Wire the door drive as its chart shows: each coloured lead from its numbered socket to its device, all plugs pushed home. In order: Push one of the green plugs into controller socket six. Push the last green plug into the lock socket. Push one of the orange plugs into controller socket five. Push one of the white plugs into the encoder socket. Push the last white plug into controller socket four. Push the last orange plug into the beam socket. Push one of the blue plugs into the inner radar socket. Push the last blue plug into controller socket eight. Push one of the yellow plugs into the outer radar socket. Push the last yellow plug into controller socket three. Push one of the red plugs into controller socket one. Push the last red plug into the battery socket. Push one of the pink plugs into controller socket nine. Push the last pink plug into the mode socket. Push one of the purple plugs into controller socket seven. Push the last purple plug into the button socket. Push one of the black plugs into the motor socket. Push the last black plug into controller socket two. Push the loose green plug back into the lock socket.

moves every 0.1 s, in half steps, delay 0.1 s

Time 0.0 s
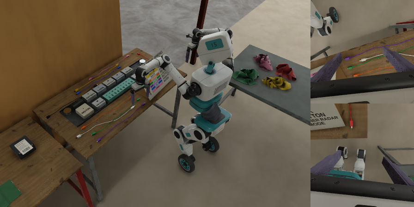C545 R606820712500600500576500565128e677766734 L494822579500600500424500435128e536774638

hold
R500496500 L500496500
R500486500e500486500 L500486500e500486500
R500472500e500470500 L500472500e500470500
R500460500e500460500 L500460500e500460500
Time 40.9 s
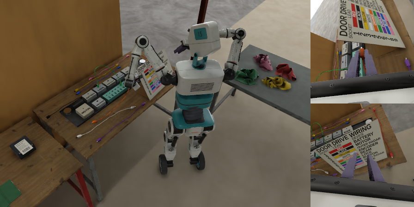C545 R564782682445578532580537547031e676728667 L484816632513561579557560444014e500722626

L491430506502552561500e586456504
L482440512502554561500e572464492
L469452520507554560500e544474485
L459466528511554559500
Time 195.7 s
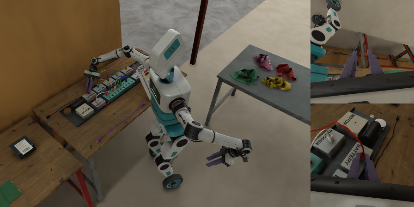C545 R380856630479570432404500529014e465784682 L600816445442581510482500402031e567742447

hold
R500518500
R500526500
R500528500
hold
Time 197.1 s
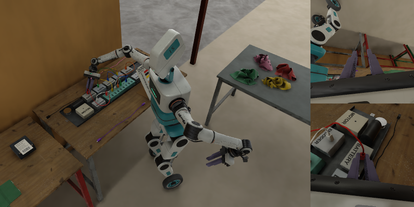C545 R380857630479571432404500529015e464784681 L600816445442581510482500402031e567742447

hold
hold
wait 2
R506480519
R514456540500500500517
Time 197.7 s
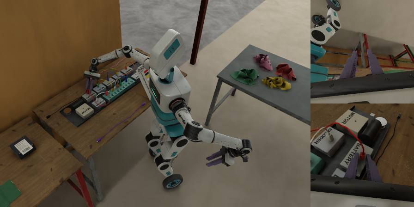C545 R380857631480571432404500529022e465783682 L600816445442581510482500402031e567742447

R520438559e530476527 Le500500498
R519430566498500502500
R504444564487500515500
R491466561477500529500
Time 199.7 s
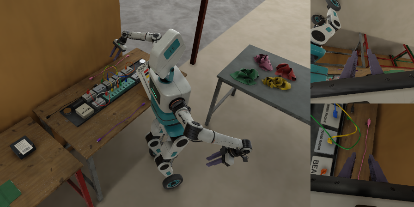C545 R426835730456590492425469559039e521762702 L600816445442581510482499402031e567742447

R557538615550498454500
R555546614548496454500
R552554610549492456500e440514497
R551558604549490458500e447526498
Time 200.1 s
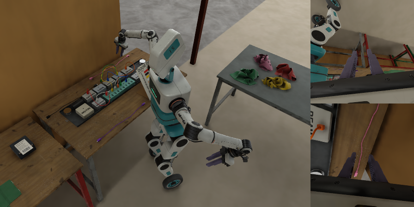C545 R438842755488596527415476546039e508761701 L600816445442581511482500402031e567742447

R547554587549486460500
R543546565549480460500
R535540542543478461500
R526538530534480465500
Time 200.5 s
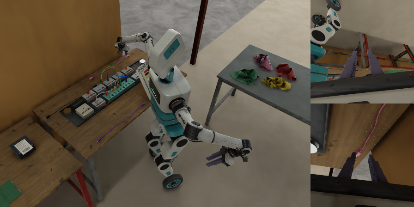C545 R447852773509580559405489528039e499765700 L600816445442581511482500402031e567743447

R517538527518488476500
R511534526506496491500
R505520517
hold
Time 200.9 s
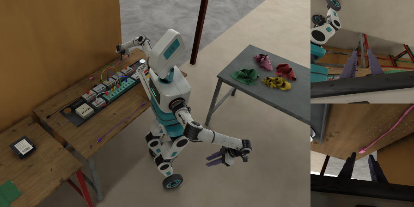C545 R451860778514571569402500520039e495771700 L600816446442581510482500402031e567743447

hold
R504516522500504500500
R508530543500506500500
R508536541500506500500
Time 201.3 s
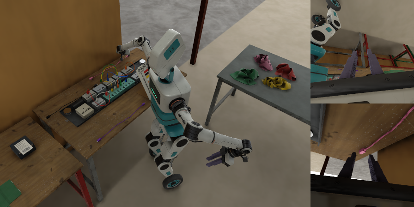C545 R451862782516571569402500522039e493776700 L600816445442581511482500402031e567743447

R506530531500506500500
R503524518
R500520510
R499512504
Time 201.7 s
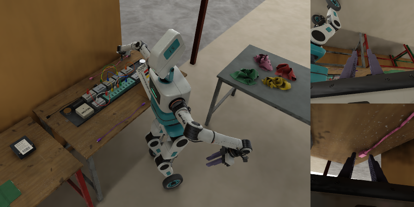C545 R453868788518571568403500525039e490785698 L600816445442581511482500402031e567743447

R500504502
R500502500
R500502500500500500461
hold
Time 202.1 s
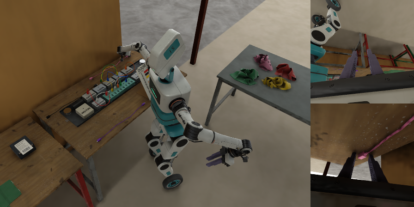C545 R452869788518571568403500525039e490785698 L600816445442581510482500402031e567743447

hold
hold
hold
hold
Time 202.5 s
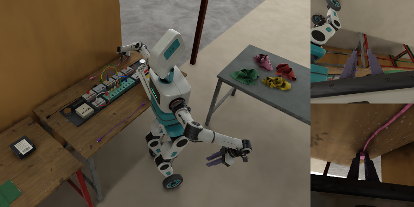C545 R453869788518571568403500525014e490785698 L600816445442581510482500402031e567743447

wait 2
R500500500500500500510
hold
R497500496
R497502493500500500493
R497502494500500500492
R500502498500500500476
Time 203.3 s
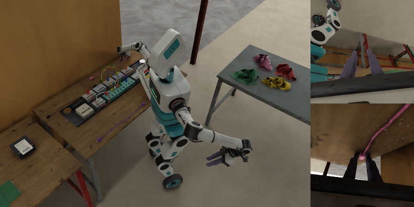C545 R452869787518570569403500525024e490784699 L600816445442581510482500402031e567743447

hold
hold
hold
hold
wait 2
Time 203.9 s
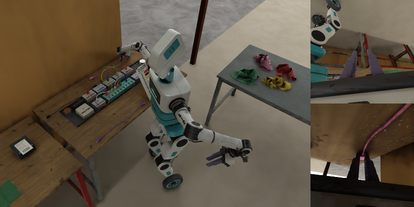C545 R452869787518570569403500525014e490784699 L600816445442581510482500402031e567743447

hold
R500476500
R504446499498500502500
R515420493499504506500
R525408483496508511500
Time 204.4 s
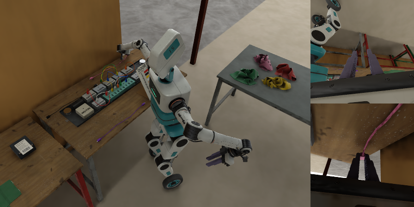C545 R453859786517571568403498526014e494774700 L600816446442581510482500402031e567743447

R535406473490512514500e559404501
R545412461484514513500e568410495
R553422445477514508500e569424491
R556430430470510502500
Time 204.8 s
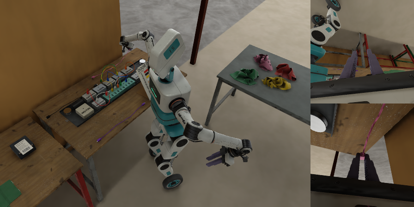C545 R462840778516579559407492535014e508754699 L600816445442581510482499402031e567742447

R554442412461506497500
R549454397455504490500
R541464384452498485500
R531470374452494483500
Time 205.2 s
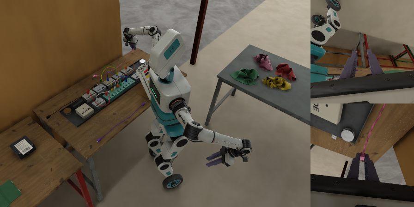C545 R473829756522592533407509537014e519745695 L600816445442581510482499402031e567742447

R519474368456494482500e515490495
R510478364458492484500
R500478364460490485500
R492478365463488487500
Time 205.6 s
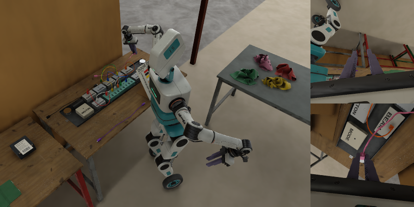C545 R476823727531595507407529525014e522742694 L600816445442581510482499402031e567742447

R482476365462488493500
R474478366461486497500
R469482372454486505500e496526513
R462490379448486514500e502540520
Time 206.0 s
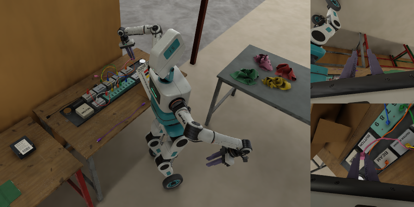C545 R471819698534593483406535505014e521743695 L600816445442581510482500402031e567743447

R463508401441490524500
R468526427439494530500
R475544456443500531500
R481558477450504528500
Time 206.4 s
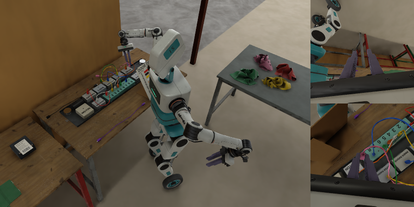C545 R464824682518582446402514489014e524754700 L600816445442581510482500402031e567743447

R490574490463504521500
R495584497474502515500
R498584500
R500580502498502502500
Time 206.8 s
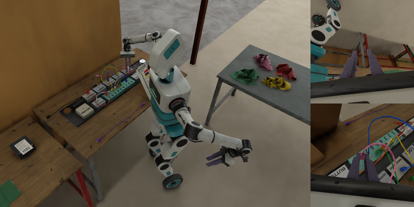C545 R463841680507570429401500490014e522764702 L600816446442581511482500402031e567743447

R500564502
R500546500e489518504
R500526500
hold
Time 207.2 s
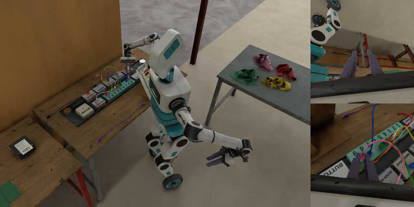C545 R463852680507570429400500490014e519767703 L600816446442581510482500402031e567742447

hold
hold
hold
hold
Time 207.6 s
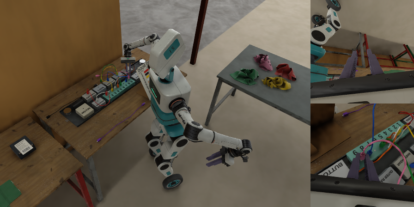C545 R463852680507571430400500490014e519767703 L600816445442581510482500402031e567743447

hold
hold
R500506502
R500512502
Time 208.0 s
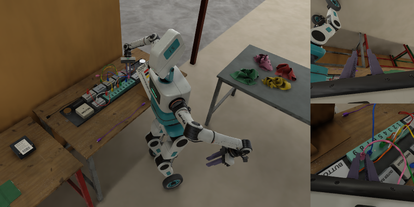C545 R463852681507571430400500491014e519767703 L600816445442581510482500402031e567743447

R498514500
R500514500
R500516500
R500516500
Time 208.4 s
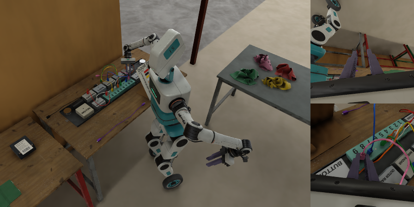C545 R463855681507570429400500491014e517768703 L600816445442581510482500402031e567742447

R500514500
hold
hold
R500516500
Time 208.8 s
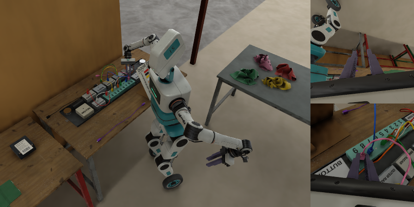C545 R463856681507570429400500490014e517769704 L600816445442581511482500402031e567742447

R500524500
R500524500
R500520500
R500514500
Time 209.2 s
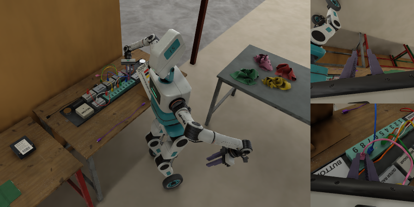C545 R463857681506570428400500491014e516769704 L600817445442581511482500402031e567742447

R500506500
R500504500
hold
hold
R500504500502500500510
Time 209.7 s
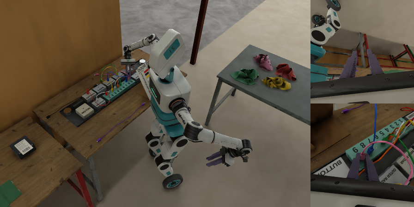C545 R463857681507570429400500490014e516769704 L600816445442581510482500402031e567743447

R500504500502500500508
hold
hold
hold
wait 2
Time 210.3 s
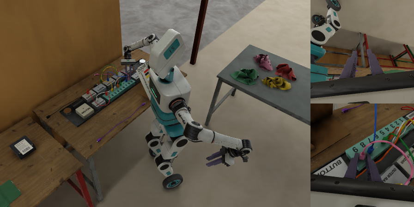C545 R463857681507571430400500490022e516769703 L600816445442581510482500402031e567743447

hold
R498478521
R496454544500500500509
R494436562
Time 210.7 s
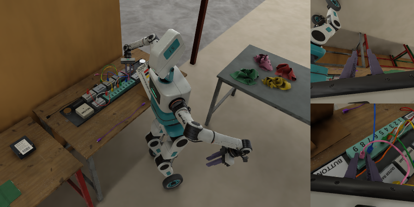C545 R462852685507571430400500491022e517768703 L600816445442581510482500402031e567742447

R493426571502498500500
R496422554516488499500e502488498
R496422531531480502500e518476497
R486424521539478513500e529462492
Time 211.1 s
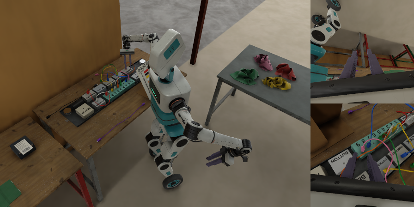C545 R461836697511579440401501483031e518765703 L600816446442581510482500402031e567743447

R471426520543478524500e537458489
R451428522542482539500
R433430521540486549500
R410440521537488556500
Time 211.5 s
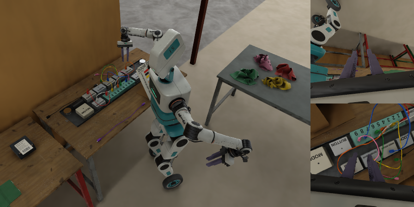C545 R451819702493595469407483467031e527757700 L600816445442581510482500402031e567742447

R392450521534486559500
R379466519529480557500e505524507
R375484518529474554500e488536512
R378506513530464547500
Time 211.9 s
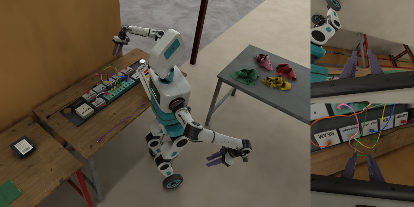C545 R426811706457589488427457447031e529760701 L600816445442581510482500402031e567742447

R386524510529456543500
R399536503528452537500
R412548499526450532500
R425558492527448523500
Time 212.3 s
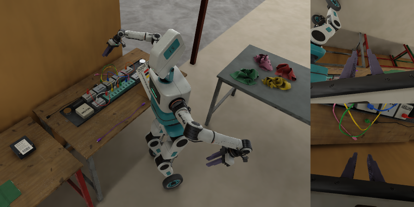C545 R404818707437577486464456418031e520770704 L600816445442581511482500402031e567743447

R436568486528448517500
R445580478531450512500
R454592472534452508500
R466602464537460501500
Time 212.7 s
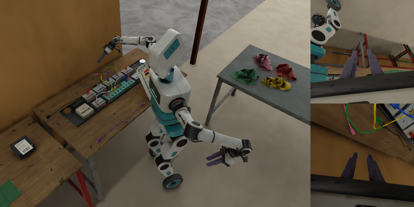C545 R391835702437575479503475403031e507776703 L600816445442581511482500402031e567743447

R478604459538468497500
R488596461532478496500
R492580469524486495500
R486558480512494498500
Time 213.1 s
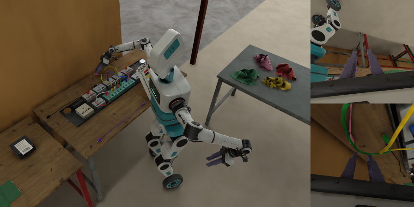C545 R387855694442581486521498402031e498779701 L600816445442581511482500402031e567743447

R480538490
R485518497
hold
hold
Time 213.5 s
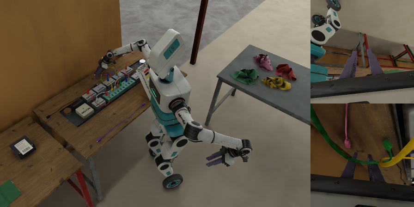C545 R384860693443581487522499402031e494780700 L600816445442581510482500402031e567743447

hold
R507486503502502500500
R517468505500506500504
R536444509492510502500e554484516
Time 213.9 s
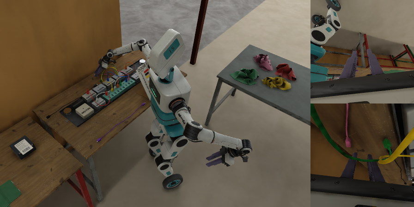C545 R386857693442581488520500402031e497779701 L600816445442581510482500402031e567743447

R552426516487514505500
R554422526485514505500
R545430532488514502500
R524464540500514502500
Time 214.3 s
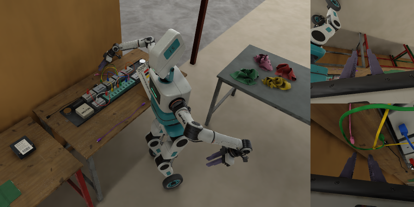C545 R397841699439578488509491401035e512774704 L600816445442581510482499402031e567742447

R504504544515516503500
R494546534516514509500
R493572518511508514500
R495574505503504514500e488512500
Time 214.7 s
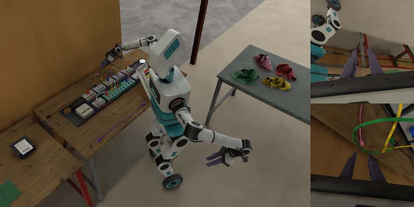C545 R397848706433574501500501400035e512772704 L600816445442581510482500402031e567742447

R494562499498502511500
R484546499499500506500
R480534502
R485518499
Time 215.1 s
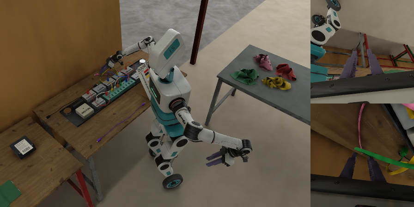C545 R394859706429571501499500400035e507776703 L600816445442581511482500402031e567742447

hold
hold
hold
R478514502
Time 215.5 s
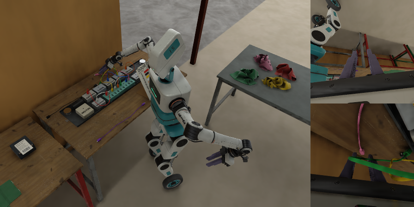C545 R393860706429571501499500400035e507776703 L600816445442581510482500402031e567742447

R460530502
R459534498
R470530502
R482526503
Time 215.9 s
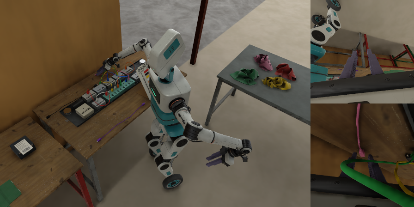C545 R385867706430571500499500400035e497780701 L600816445442581511482500402031e567742447

R490520502
R496510501
hold
R500504500500500500465
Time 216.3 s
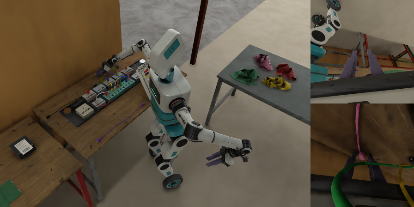C545 R384869706429571501499500400035e495781701 L600816445442581510482500402031e567742447

hold
hold
hold
hold
hold
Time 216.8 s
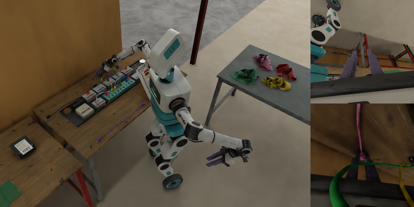C545 R384869706429571501499500400013e495781701 L600816445442581510482500402031e567742447

R498504500
hold
hold
hold
R498478500
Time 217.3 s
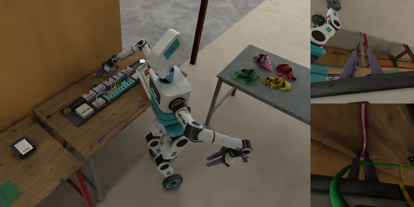C545 R384869706429571501499500400013e495781701 L600816445442581510482500402031e567742447

R500452502498500500500
R504440509491502504500
R511444516481502508500
R525452532477502507500
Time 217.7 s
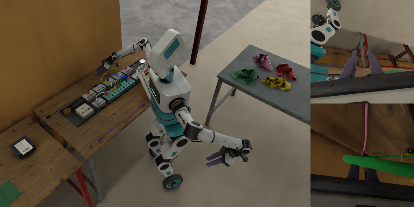C545 R385859707428570498498495400013e501779702 L600816445442581510482500402031e567742447

R541458543474502505500
R563466553475502497500e557514511
R583476561479502488500e556510507
R602490564486502478500
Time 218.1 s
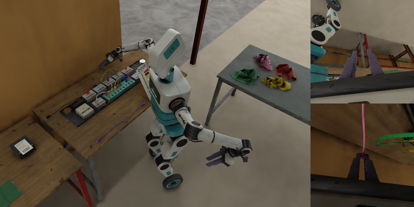C545 R396851718428568487496477403013e513781704 L600816445442581510482500402031e567742447

R614498562494502471500
R623504558501502465500
R630506552507504460500
R635506547510506455500e531452494
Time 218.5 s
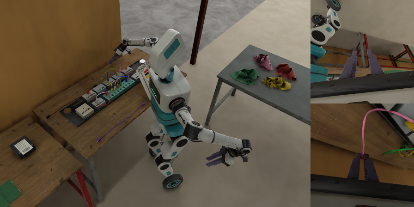C545 R422851731445582486489476404013e523774704 L600816445442581510482500402031e567742447

R638504539513506451500e527450491
R640500528514508448500
R640494520514510444500
R640488510513514442500
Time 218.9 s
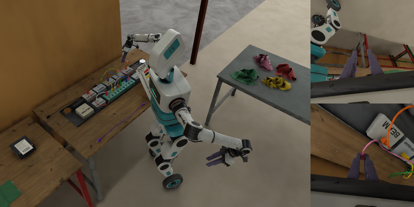C545 R452851738477597497477491403013e528761701 L600816446442581510482499402031e567743447

R636482496513518440500e490438482
R626470480510522437500e477448484
R613462464504524434500
R588460448489522435500
